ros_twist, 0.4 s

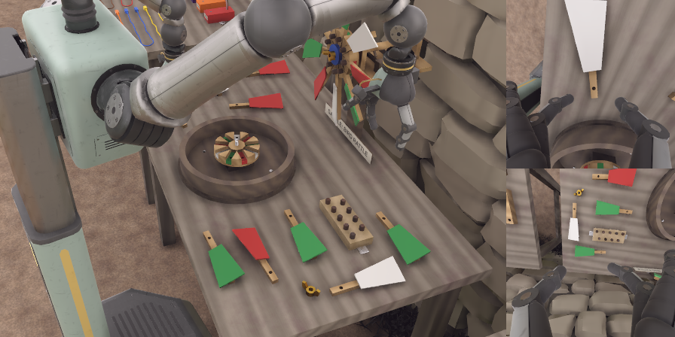R 532 -416 372, 0 0 -100, 0 100 0, 63, tips 0 -47 145, 23 102 129, 0 34 147, -23 102 129. L 375 330 85, -5 0 -100, 100 3 -5, 63, tips 0 47 145, 23 -102 129, 0 -34 147, -23 -102 129. Base. Camera -196 -1090 1049, 40 66 -63, 86 -51 1

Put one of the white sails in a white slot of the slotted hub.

right_twist: {linear: {x: 0.001, y: 0.001, z: 0.000}, angular: {x: 0.00, y: 0.00, z: 0.00}}
right_gripper: {position: 0.039}
right_thumb: {thumb_x: 0.000, thumb_y: 0.026, thumb_z: 0.000}
right_index: {index_x: 0.000, index_y: 0.000, index_z: 0.000}
right_middle: {middle_x: 0.000, middle_y: -0.018, middle_z: 0.000}
right_ring: {ring_x: 0.000, ring_y: 0.000, ring_z: 0.000}
left_twist: {linear: {x: -0.021, y: 0.042, z: -0.086}, angular: {x: 0.00, y: 0.01, z: 0.35}}
left_gripper: {position: 0.037}
left_thumb: {thumb_x: 0.000, thumb_y: -0.026, thumb_z: 0.000}
left_index: {index_x: 0.000, index_y: 0.000, index_z: 0.000}
left_middle: {middle_x: 0.000, middle_y: 0.017, middle_z: 0.000}
left_ring: {ring_x: 0.000, ring_y: 0.000, ring_z: 0.000}
cmd_vel: {linear: {x: 0.000, y: 0.000}, angular: {z: 0.000}}
